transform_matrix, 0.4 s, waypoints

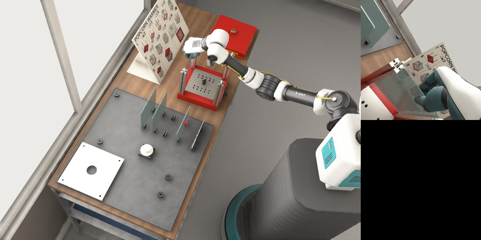R 586 -554 220, -1 -30 -95, 99 -11 3, 0, tips 14 40 124, 20 54 126, 4 52 124, -13 49 121, -27 49 109. Base. Camera 699 620 1583, -5 -51 -86, -100 -4 8
matrix: 0.115 0.993 -0.008 0.586 0.948 -0.112 -0.299 -0.554 -0.298 0.027 -0.954 0.220; gripper: 0.000; thumb: 0.014 0.040 0.124; index: 0.020 0.054 0.126; middle: 0.004 0.052 0.124; ring: -0.013 0.049 0.121; little: -0.027 0.049 0.109
base: 0.000 0.000 0.000

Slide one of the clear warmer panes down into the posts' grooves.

matrix: 0.116 0.993 -0.006 0.586 0.948 -0.112 -0.299 -0.554 -0.298 0.029 -0.954 0.202; thumb: 0.014 0.068 0.111; index: 0.020 0.032 0.115; middle: 0.005 0.044 0.120; ring: -0.012 0.047 0.120
